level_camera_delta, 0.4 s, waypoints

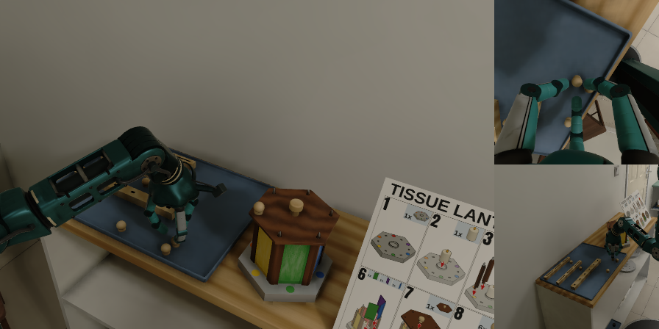R -105 616 629, 0 100 0, -59 0 -81, 29, tips 0 -23 153, 19 11 153, -20 11 153. Base. Camera 668, 4 57 82, 100 -8 0

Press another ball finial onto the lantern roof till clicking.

R501513499500500500499t500500500i500500500m501500500 B500500500
